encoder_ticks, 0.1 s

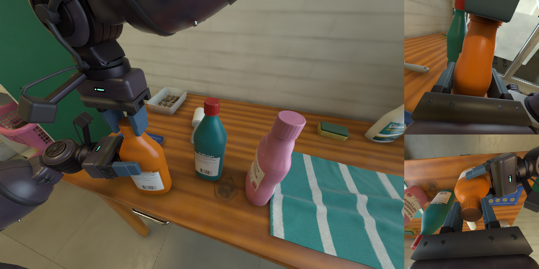R joints 160 16 -98 92 -55 68 90, 493 236 243, 0 0 -100, -12 99 0, 38. L joints 5 54 15 135 135 -44 -76, 490 245 144, 31 -95 1, -95 -31 1, 62. Torso joints 94. Camera 319 26 428, 70 23 -68, 31 -95 0
3865,2229,933,3091,1426,2818,3077,38,2102,2667,2224,3580,3589,1551,1180,62,94

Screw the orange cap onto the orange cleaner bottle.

3841,2235,969,3093,1390,2850,3298,29,2097,2669,2231,3588,3588,1561,1187,52,92
